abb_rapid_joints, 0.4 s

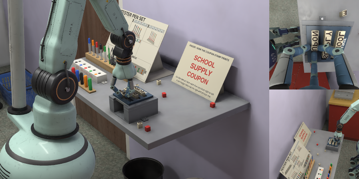R joints -13 7 136 6 26 36, 316 92 100, 5 9 -99, 87 -49 0, 17, tips 0 -21 146, 16 10 145, -9 5 142. Torso joints 290. Base. Camera -531 -1244 868, 50 75 -43, 82 -57 -4
MoveAbsJ [-12.6,7.3,136.4,6.5,25.7,35.7], vmax, fine, tool0;
g_MoveTo 17.4;
Set_thumb [0.0,-20.8,146.3];
Set_index [15.9,10.2,145.1];
Set_middle [-8.9,5.4,141.6];
Set_torso [290.5];
Set_base [0.0,0.0,0.0];

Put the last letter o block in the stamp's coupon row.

MoveAbsJ [-14.1,2.8,134.5,-3.6,33.0,67.8], vmax, fine, tool0;
g_MoveTo 23.6;
Set_thumb [0.0,-20.5,146.3];
Set_index [19.7,11.8,146.0];
Set_middle [-15.0,8.9,144.6];
